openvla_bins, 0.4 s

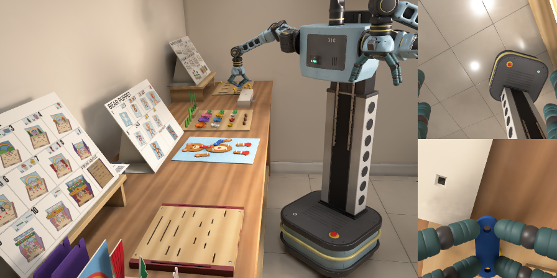R 189 -330 2182, 7 92 37, -99 11 -9, 10, tips 19 -13 109, 19 13 109, -19 13 109, -19 -13 109. L 527 -192 1089, 7 93 36, -77 -18 61, 112, tips 19 66 131, 19 -66 131, -19 -66 131, -19 66 131. Base. Camera 1343, -7 -93 -37

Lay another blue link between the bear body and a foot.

101 161 50 124 81 109 0 128 128 128 128 127 127 128 129 128 128 128 128 128 128 128 128 128 128 255 128 128 128 128 128 128 128 128 128 128 128 128 128 128 128
